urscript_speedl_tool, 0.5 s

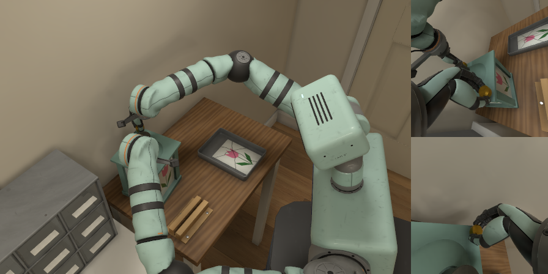R -204 794 799, 0 100 -1, -42 1 91, 19, tips 13 24 104, 20 55 105, 5 57 104. L -151 792 638, 0 100 -1, 15 -1 -99, 19, tips 14 -24 104, 20 -58 105, 5 -54 105. Base. Camera 990, 0 72 69, 100 0 0

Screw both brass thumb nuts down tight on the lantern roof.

speedl(in_tool([0.001, 0.001, -0.001, -0.01, 0.01, 1.10]), a=5) # right
rq_move(239) # right
set_thumb([0.000, 0.000, 0.000]) # right
set_index([0.000, 0.000, 0.000]) # right
set_middle([0.000, 0.000, 0.000]) # right
speedl(in_tool([0.000, 0.000, 0.000, 0.00, 0.00, 1.09]), a=5) # left
rq_move(242) # left
set_thumb([0.000, 0.000, 0.000]) # left
set_index([0.000, 0.003, 0.000]) # left
set_middle([0.000, 0.000, 0.000]) # left
set_base([0.000, 0.000, 0.000])
